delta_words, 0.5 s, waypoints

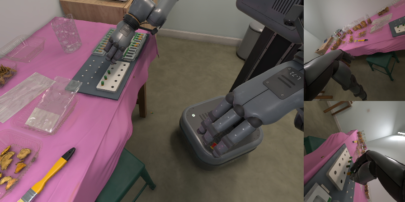R -150 408 536, -58 81 -7, -18 -22 -96, 2, tips 17 38 124, 25 60 125, 6 53 124, -13 40 63. L 153 270 162, 0 100 0, 93 0 37, 96, tips 17 13 122, 29 -106 123, 6 -107 125, -18 -107 121. Camera 1206, 0 78 62, 100 -1 0

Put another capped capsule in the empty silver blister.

R right 26 up 2 away 55 tipnear 1 cw 8 tipright 17 close 2t501503499i500497499m500500500r500500500 L right 0
